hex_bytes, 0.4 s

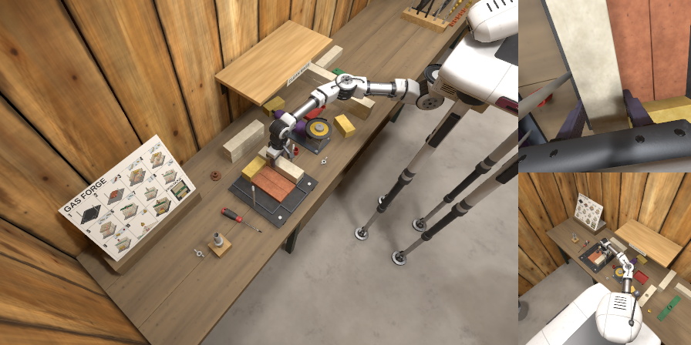R 69 1171 801, 1 100 0, -64 0 -77, 56. Base. Camera 1252, -1 85 53, 100 1 0

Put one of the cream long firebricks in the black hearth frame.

8038078E28008008009CF800800800
